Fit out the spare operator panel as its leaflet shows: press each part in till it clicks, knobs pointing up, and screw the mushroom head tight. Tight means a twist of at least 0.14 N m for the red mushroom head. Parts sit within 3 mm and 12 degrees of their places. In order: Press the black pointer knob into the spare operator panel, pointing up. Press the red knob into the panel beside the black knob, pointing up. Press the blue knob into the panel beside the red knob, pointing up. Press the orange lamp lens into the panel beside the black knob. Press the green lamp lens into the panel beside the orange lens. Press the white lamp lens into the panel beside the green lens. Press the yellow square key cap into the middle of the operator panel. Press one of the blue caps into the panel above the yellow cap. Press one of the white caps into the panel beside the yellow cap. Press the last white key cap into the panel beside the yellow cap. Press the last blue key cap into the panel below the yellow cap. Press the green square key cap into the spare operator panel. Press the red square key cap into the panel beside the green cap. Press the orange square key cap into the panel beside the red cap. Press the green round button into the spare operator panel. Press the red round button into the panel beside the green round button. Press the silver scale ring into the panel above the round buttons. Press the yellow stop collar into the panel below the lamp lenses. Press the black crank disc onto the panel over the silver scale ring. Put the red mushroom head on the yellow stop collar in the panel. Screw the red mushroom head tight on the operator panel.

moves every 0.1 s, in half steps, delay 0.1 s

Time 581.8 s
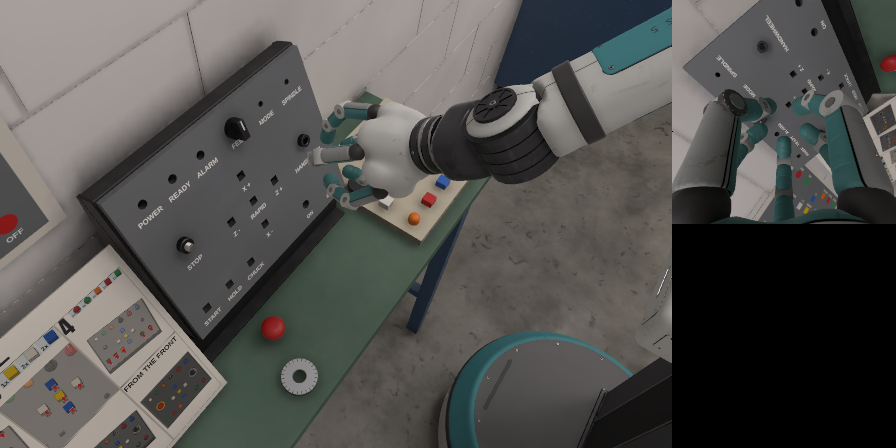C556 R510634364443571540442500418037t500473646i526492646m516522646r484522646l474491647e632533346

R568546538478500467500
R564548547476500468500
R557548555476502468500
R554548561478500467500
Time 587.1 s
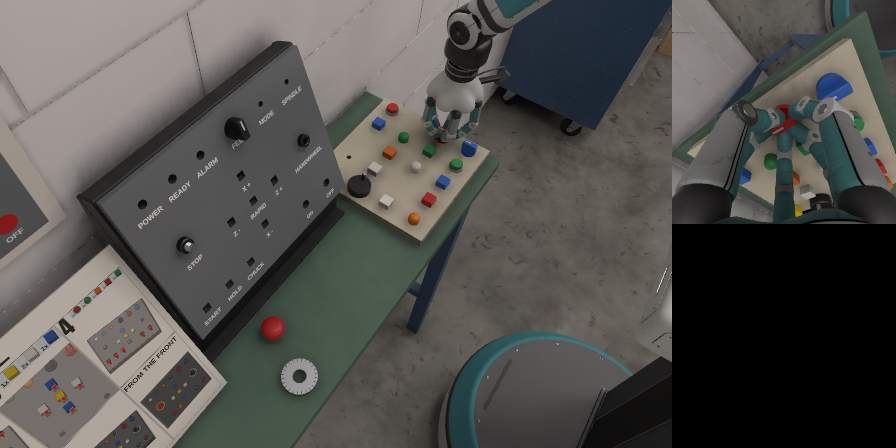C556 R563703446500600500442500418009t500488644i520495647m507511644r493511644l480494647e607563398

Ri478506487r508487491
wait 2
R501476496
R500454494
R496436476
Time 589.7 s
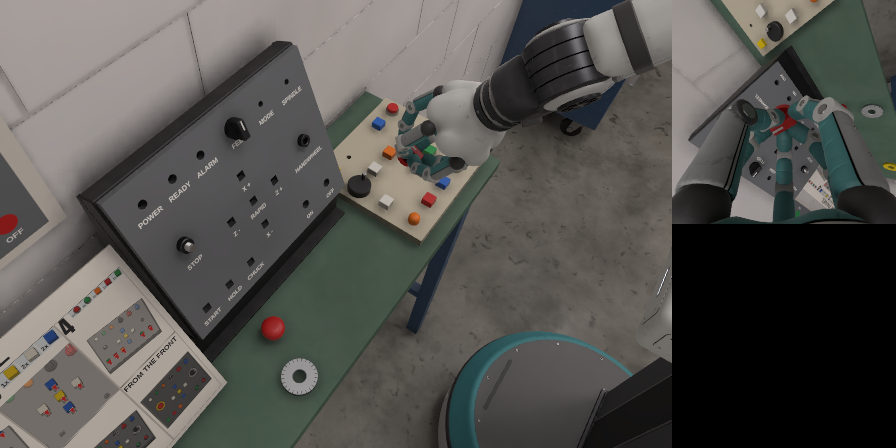C556 R531639374454583532442500418009t500487644i519494647m507510644r493510644l480494647e645530348

R436454482521500531500
R427462501521500531500
R421474515521500531500
R417488531521500531500m495489493r505489493
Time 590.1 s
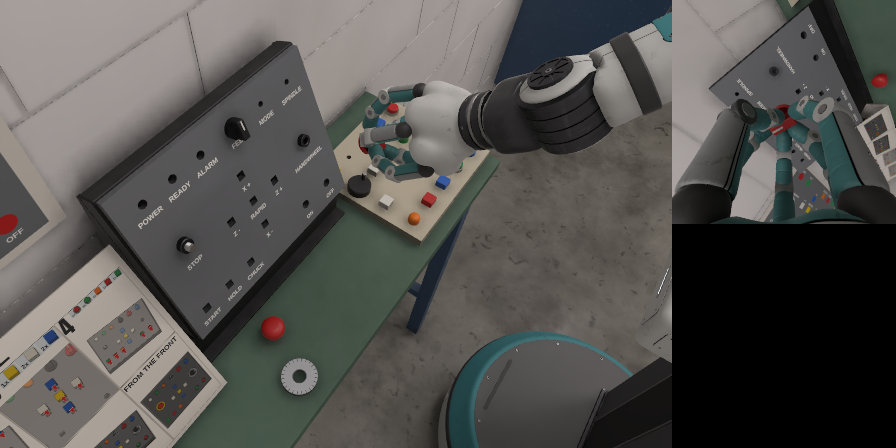C556 R517629370438565544442501418009t500487644i519494647m507510644r493510643l480494647e640531346

R418502542519500528500
R425514548518500526500
R433520546514500523500
R450518538508500515500
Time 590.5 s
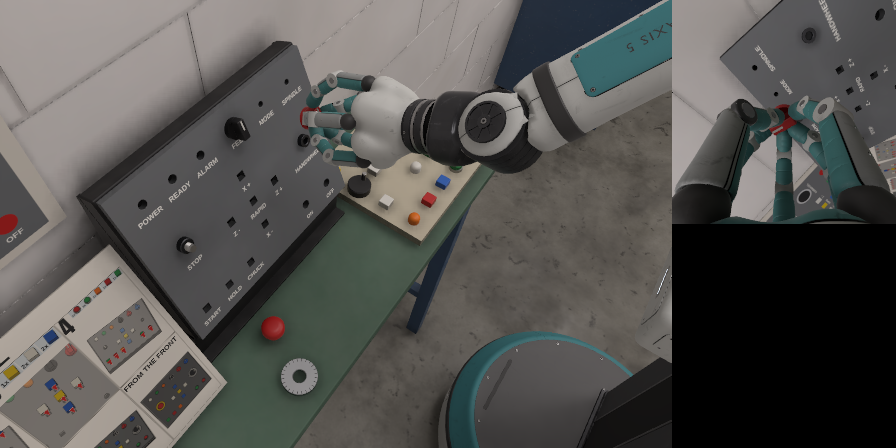C556 R498628378427544552442500418009t500487644i520495647m507510644r493510643l480494647e623536347

R466514532
R486506519i476504485
hold
R503498503
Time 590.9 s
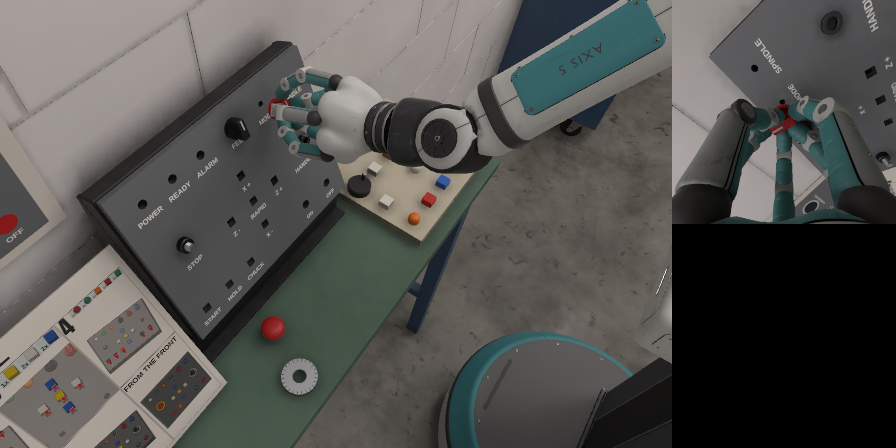C556 R489632384424538553442500418009t500487644i519495647m507510644r493510643l480494647e613540348

hold
hold
R498500506
R492502512502500501500
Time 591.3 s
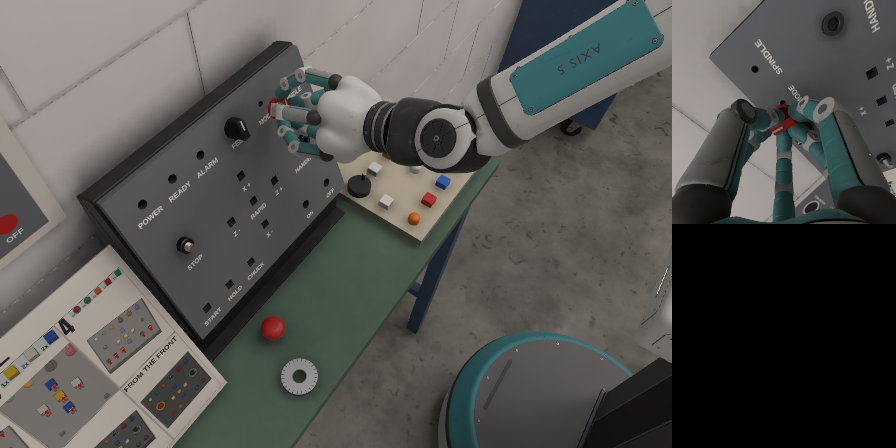C556 R489632384424538553442500418009t500487644i519494647m507510644r493510643l480494647e613540348

R488504513t500510494m496490494r504490494l526504485
R489506511
R492504508
R494502507
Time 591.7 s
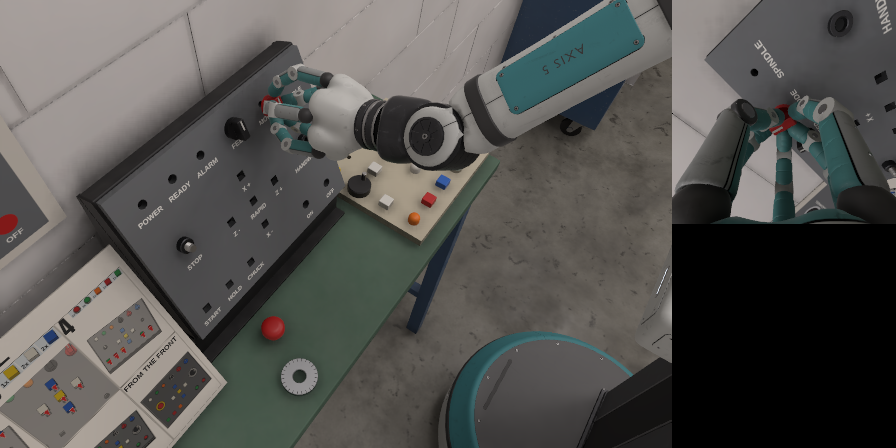C556 R486633386424537554442500418009t500487644i519495647m507510644r493510644l480494647e610542349

R494502507
R492504506
R492504506
R492502506
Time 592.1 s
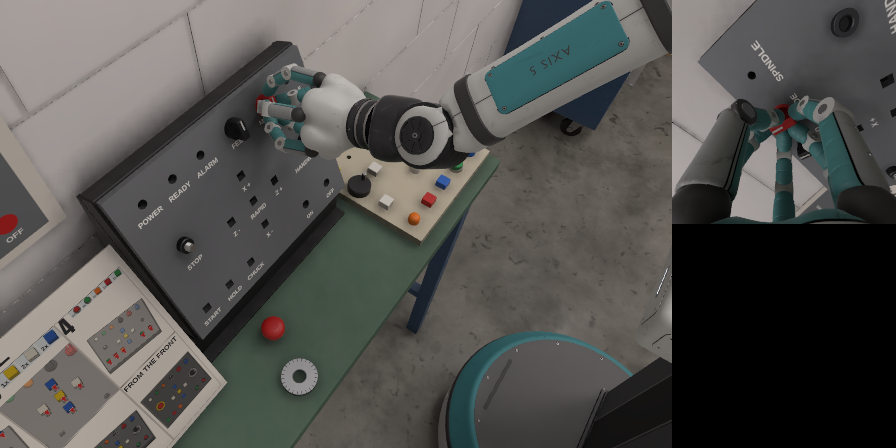C556 R484634388424537554442500418009t500487644i519494647m507510644r493510644l480494647e607543350

R494502507
R494502507
hold
hold
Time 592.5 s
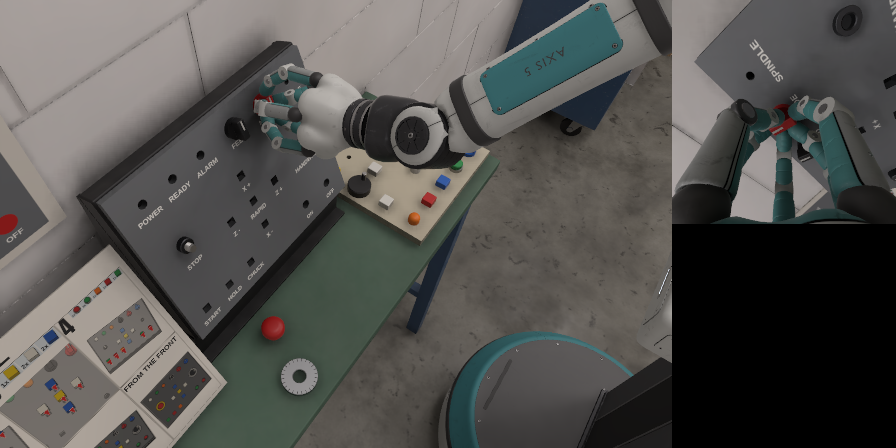C556 R483634388424537554442501418009t500487644i519495646m507510644r493510644l480494647e606544350

R499500502
R504498499t500511494i475503486m496491495
R504498499
hold
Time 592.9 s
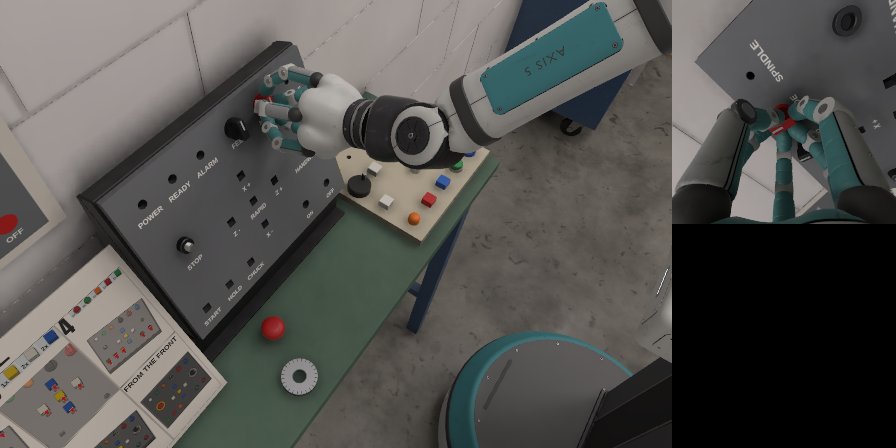C556 R483634388424537554442501418009t500487644i519494646m507510644r493510644l480494647e607543350

hold
Rt500505497i487501494m498495497r502495497l514502493
Rt500500499i499500500m500499500r500499500l501500500
Rt500499500i501500500m500501500r500501500l499500500
Rm501501500r500501500
R501498502t500500499i500500499r499501499l500500499
Rt500499500i501500500m501501500
Rt500497500i503499500m502502500r498502500l498499500
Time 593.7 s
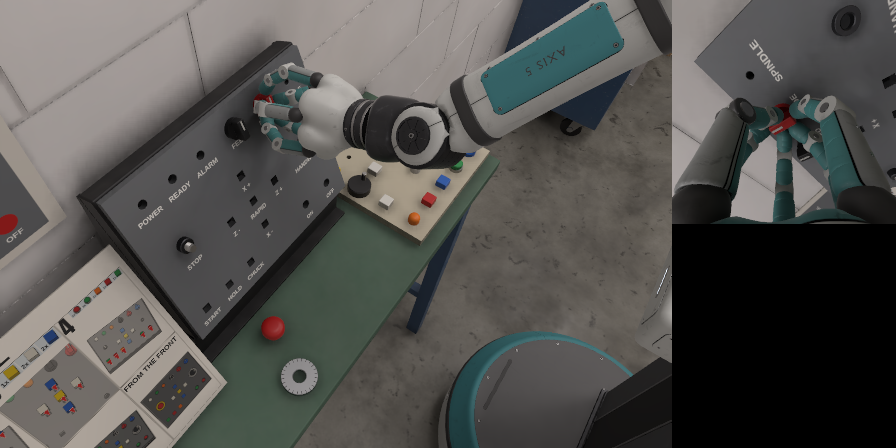C556 R483634388424537554442500418013t500485644i521494647m508512644r492512644l477493648e607543350

Rl498499500
Ri501499500
Rt500498501i499500500m502502501r498502501l500500499
Rt500497502i498500500m503503502r497503502l502500500
Rt500496502m503504502r497504502l502500500
Rl502500500
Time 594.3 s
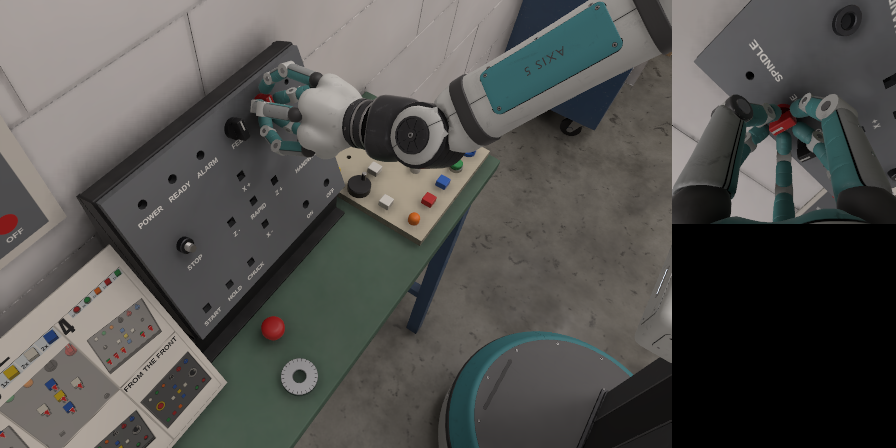C556 R483634388424537554442500418022t500481646i523493647m511515645r489515645l476493647e607543350

Rt500498501
Rt500499500
Rt500499500l501500499
hold
R506498502l502500499
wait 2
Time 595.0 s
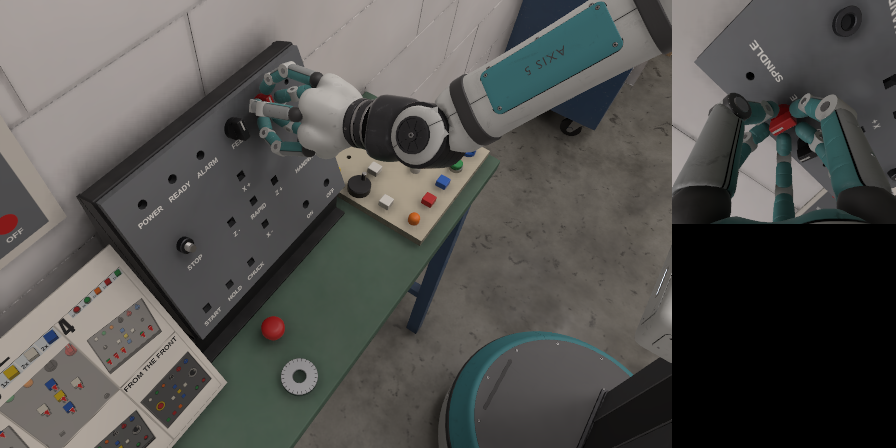C556 R483634388424537554442500418028t500478646i522493647m513518646r487517646l477493647e607543350

hold
R522490489498500499500t500496500i503499499m503504500r497504500l498499499
R540480476497500497500l497499499
R560474463494500490500i503499500
R573476454488500484500t500498500
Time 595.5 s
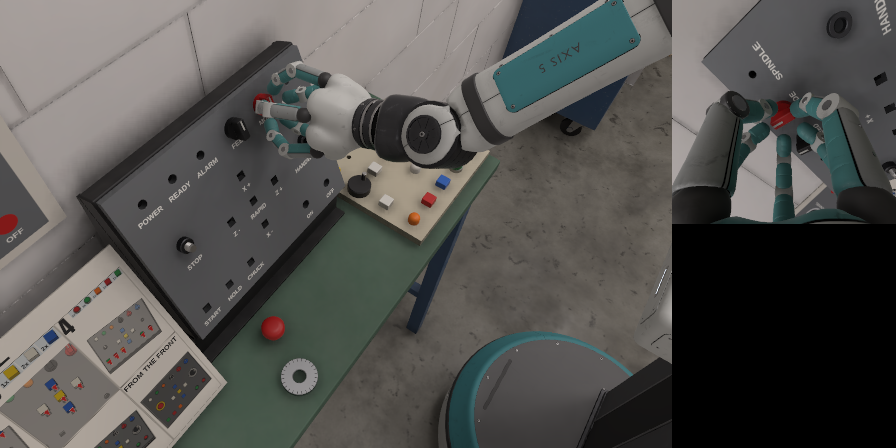C556 R487633386425539553442500418034t500475646i524493646m514520646r486520646l476492646e611541349

R584486451484500477500t500499500
R591496455480500474500i501499500
R594508462479500471500l500500501
R593520470477500469500
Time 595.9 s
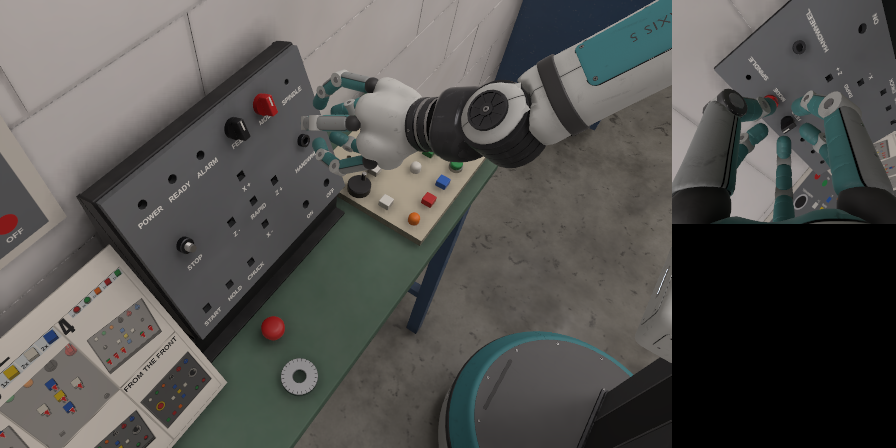C556 R507631374433558547442500418037t500473646i525492646m516521646r484521646l475492646e633532347

R590530481477500469500
R585536492477500469500
R581540506477500469500
R579544516477500469500
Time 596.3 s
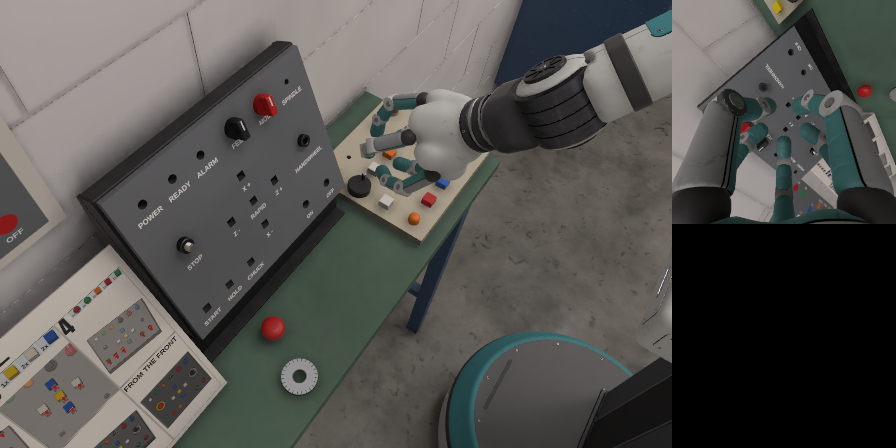C556 R525637371446576538442500418037t500473646i526491646m516521646r484521646l474492647e641531347

R576548525478500467500
R571550534477500469500
R566552545477500469500
R564552553477500469500
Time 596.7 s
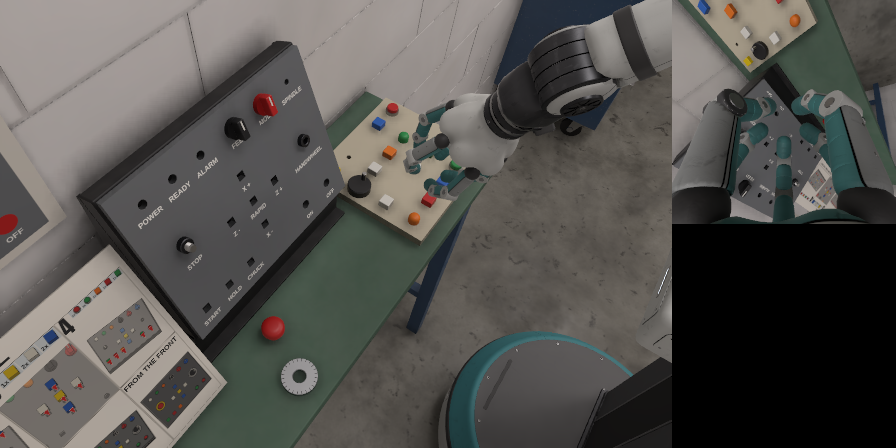C556 R543649376468592522442500418037t500473646i526491646m516521646r484521646l475492647e643531349

R561554563479500469500
R557554570481500472500
R552554575482500474500
R549552578484500477500
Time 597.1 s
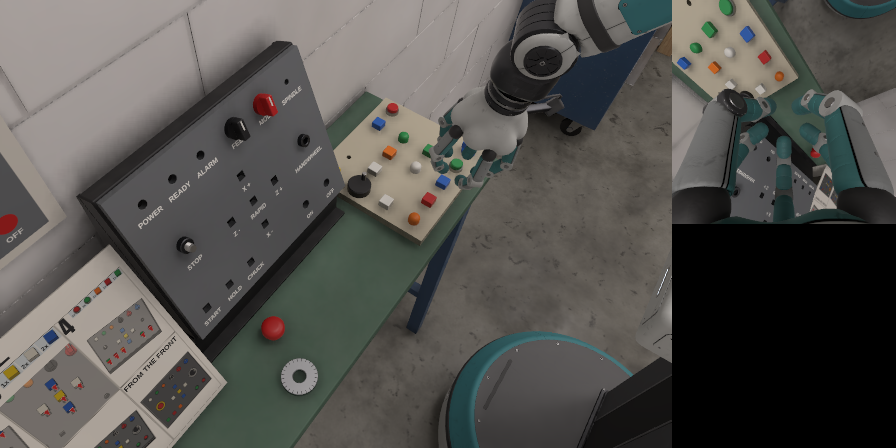C556 R555660388487599509442500418037t500473646i526491646m516521646r484521646l475492647e635532354

R548550582490500483500
R545550583496500493500
R541548584501500498500
R538546587
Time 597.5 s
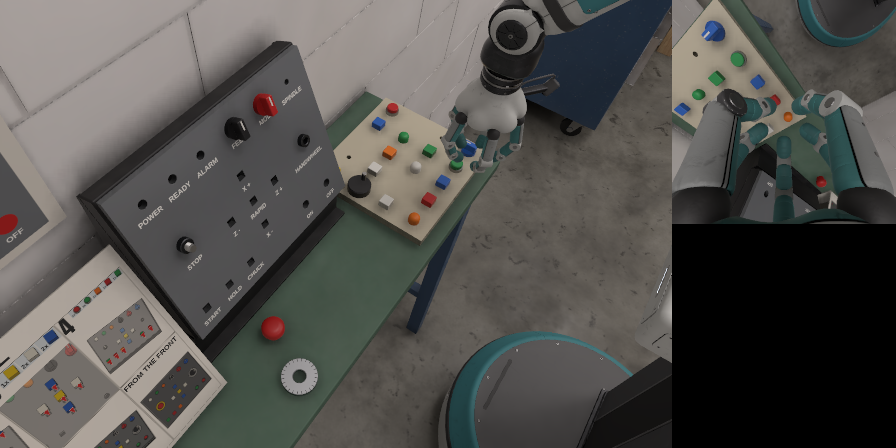C556 R565672405499600499442499418037t500473646i526491646m516521646r484521646l475492647e625537366

R533546590
R531548590
R527546582
R521542572
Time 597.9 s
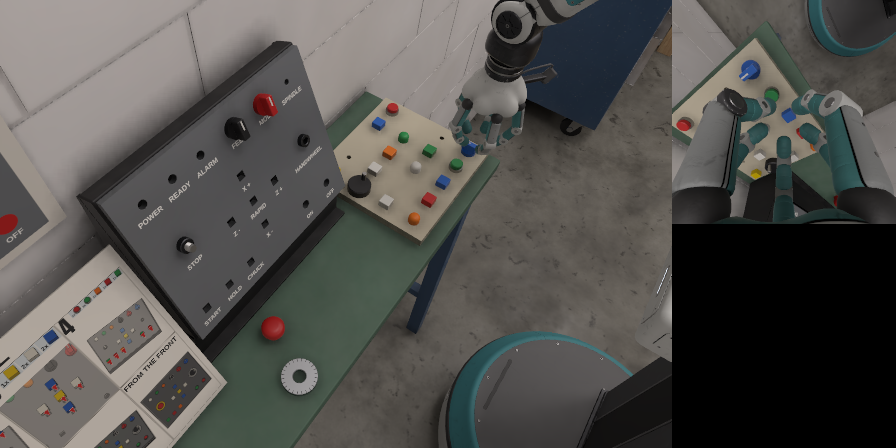C556 R573684427500600499442499418037t500473646i526491646m516521646r484521646l475492647e620545382

R514538554
R509532534
R505518514
hold
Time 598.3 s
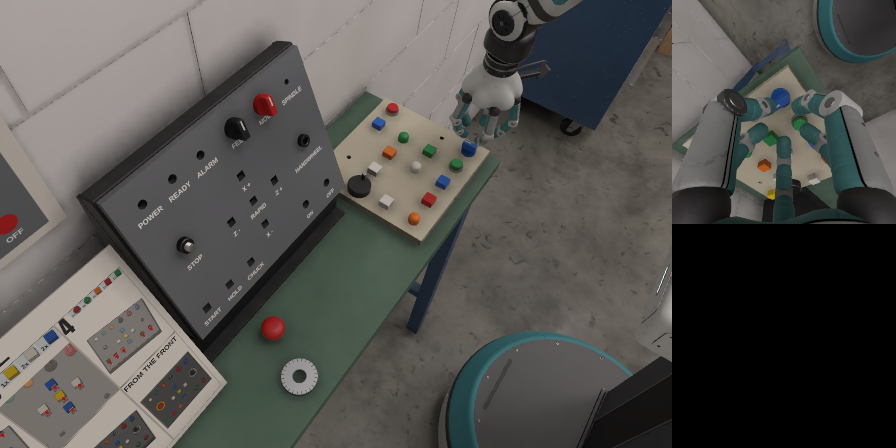C556 R575692437500600500442500418037t500473646i526491646m516521646r484521646l475492647e618549389

hold
hold
R502498501
hold
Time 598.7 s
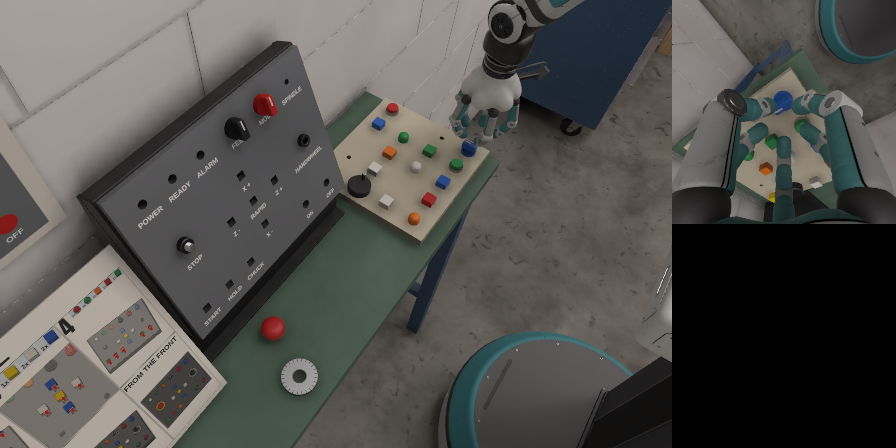C556 R575692438500600500442500418037t500473646i526491646m516521646r484521646l475492647e617550390

hold
R500498500
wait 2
R502500499
hold
R502508499
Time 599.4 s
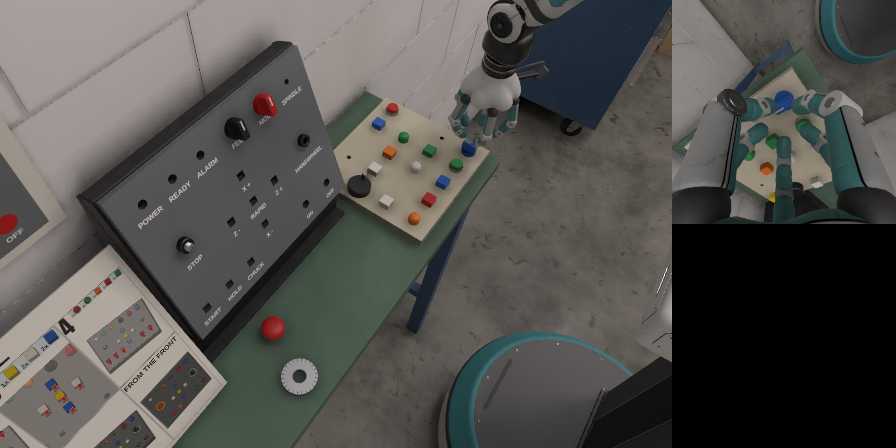C556 R575693438500600500442500418037t500473646i526491646m516521646r484521646l475492647e617550390

R501522498
R501534498
R502540499
R502536499
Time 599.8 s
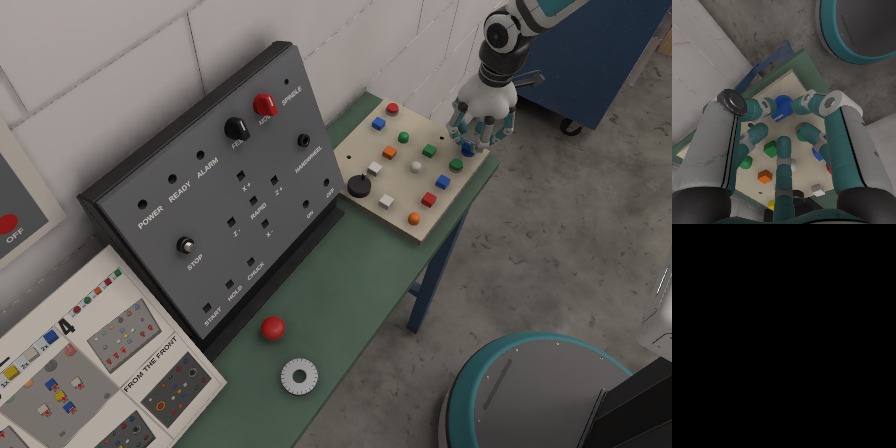C556 R575698437500600500442500418037t500473646i526491646m516521646r484521646l475492647e615552392

R502524501500500500500
R502510501
R502502499
hold
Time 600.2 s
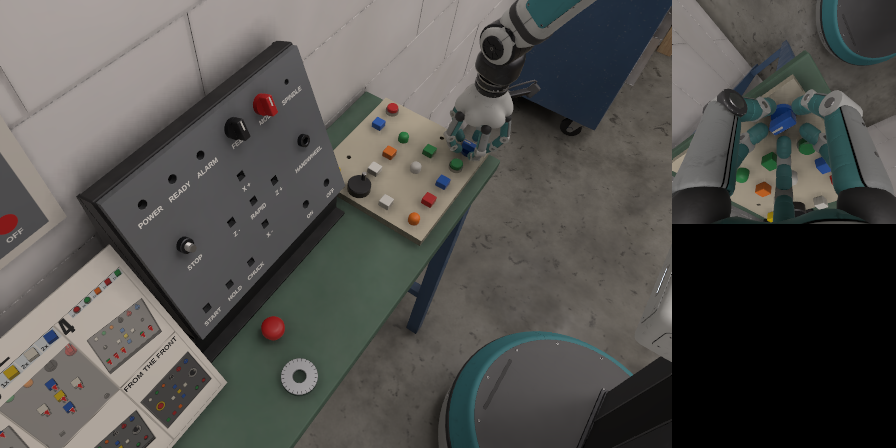C556 R575703437500600500442500418037t500473646i526491646m516521646r484521646l475492647e613556394

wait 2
Rt500503500i497501500m498498500r501498500l504501499
Rt500507500i494502500m496495500r503495500l507502499
Rt500510500i491503500m495492500r505493500l510503500
Rt500505500i495502500m498496500r506493500l501501500
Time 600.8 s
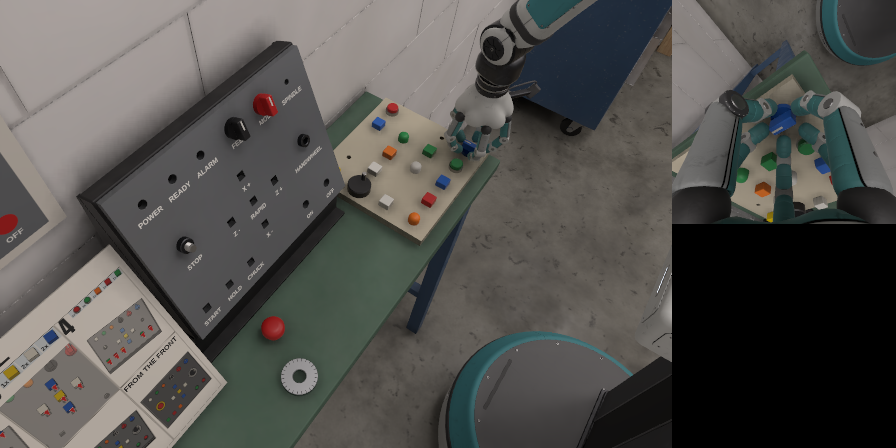C556 R575703437500600500442500418030t500478647i523493647m513519646r486519646l478493646e613556394

Rt500505500i500500499m497496500r503497500l498500499
Rt500501500i497501499m499500500r500500499l504501499
Rt500504498i491502496m496495497r502496497l511503496
Rt500508495i484505493m493490493r507491493l518505492
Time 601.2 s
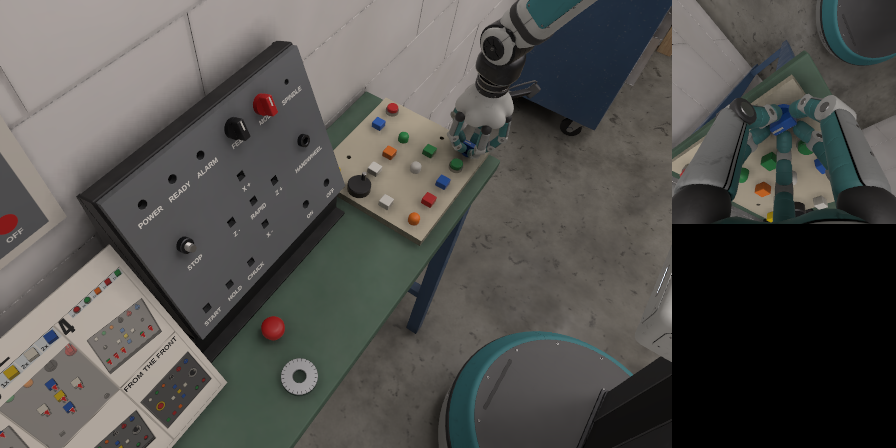C556 R575703437500600500442500418019t500483647i521493647m511515647r490515646l478493647e613556394

Rt500512492i478507487m489485488r511485489l524507486
Rt500510494i478507487m490486490
Ri478507487m492488491r507488492l524507486
hold
